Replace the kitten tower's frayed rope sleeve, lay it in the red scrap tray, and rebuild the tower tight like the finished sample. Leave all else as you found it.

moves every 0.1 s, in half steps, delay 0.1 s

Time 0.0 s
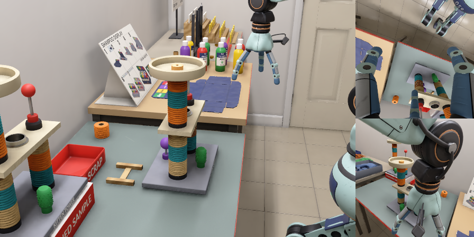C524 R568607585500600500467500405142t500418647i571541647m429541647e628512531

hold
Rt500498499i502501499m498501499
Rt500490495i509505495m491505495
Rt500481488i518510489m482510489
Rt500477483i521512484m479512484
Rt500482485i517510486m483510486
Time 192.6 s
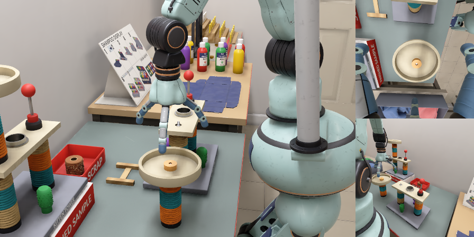C524 R495613479500600501585500448142t500401635i586550635m414550635e545488516

R503534473497442501500
R500522485499468502500
hold
hold
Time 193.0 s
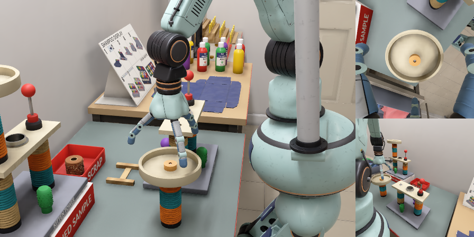C524 R495618474500600501598500482142t500401635i586550635m414550635e540491511

hold
R500516500
R501534498
R501542498
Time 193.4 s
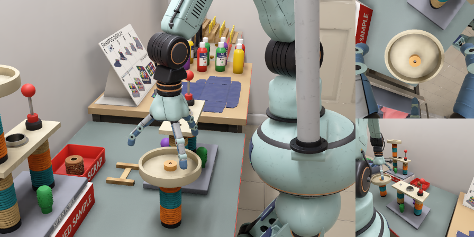C524 R495620474500600501598500482142t500401635i586550635m414550635e539492510

R500542500
R502538501
R502532501
R500518500
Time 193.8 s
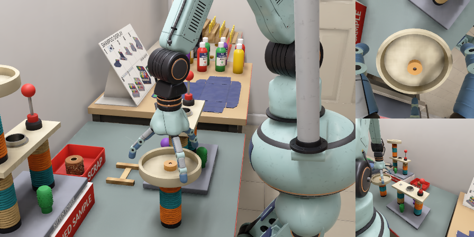C524 R496629474500600501598500482142t500401635i586550635m414550635e534495506

hold
hold
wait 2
Rt500506505i495497505m506496505
Rt500512509i489494509m511493509
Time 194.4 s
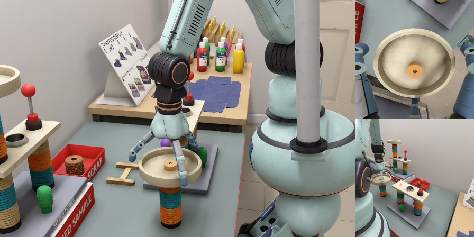C524 R495630474500600501598500482142t500401635i586550635m414550636e532497506

Rt500513509i489493509m511493509
Rt500513507i487493508m511494507
Rt500510504i488493505m501499501
Rt500506502i487492506m514492506
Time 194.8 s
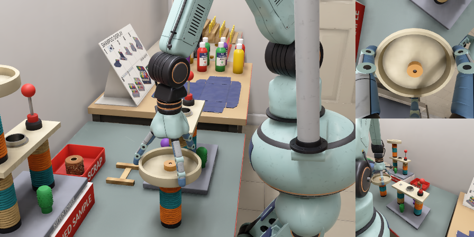C524 R495630474500600501598500482142t500414644i575544644m422545643e533496506

Rt500527506i460476508m543475509
Rt500548505i434461499m570460500
Rt500555504i426458494m575457494
Ri427459493
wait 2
Rt500554503
R501496503
R501476507
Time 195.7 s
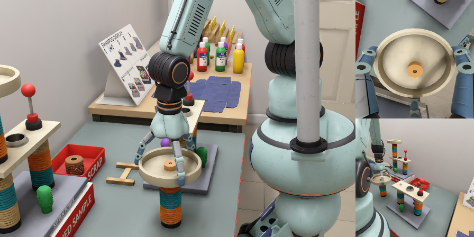C524 R495630474499600500598501482142t500416644i572541644m427541644e533496506

R501448513
R503422528
R504408544
R503402552
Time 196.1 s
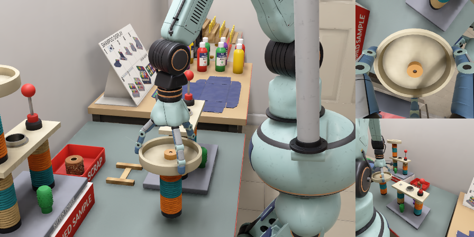C524 R496621477500600501598500482142t500416644i572541644m427541644e539492511

R505406553
R505408553i429460494
R507408553
R506406555
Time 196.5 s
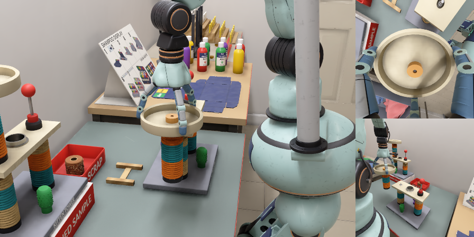C524 R497601489500600500598500482142t500416644i572541644m427541644e555484523

R505406557
R503410561
R504420568499500497500
R507444582
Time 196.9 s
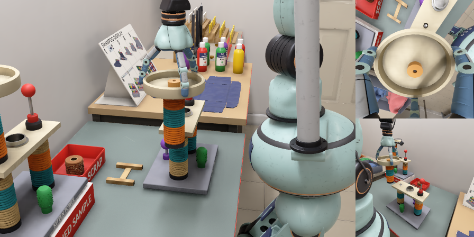C524 R498582501500600500598500482142t500416644i572541644m427541644e570481531

R509470592
R507488582502502501500
R505502566
R504514544
